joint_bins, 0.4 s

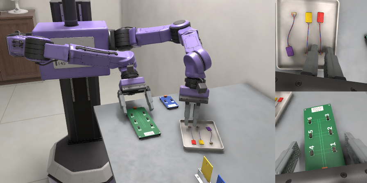R joints 104 -22 77 74 27 95 69, 497 234 33, 77 8 -63, 11 -99 0, 94. L joints 121 61 56 82 85 79 -29, 611 397 34, 31 -13 -94, -38 -93 0, 17. Torso joints 562. Camera 1236 74 519, -86 18 -48, 20 98 1

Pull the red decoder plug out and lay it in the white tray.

153 133 146 145 139 149 119 255 154 126 128 122 125 161 113 154 128
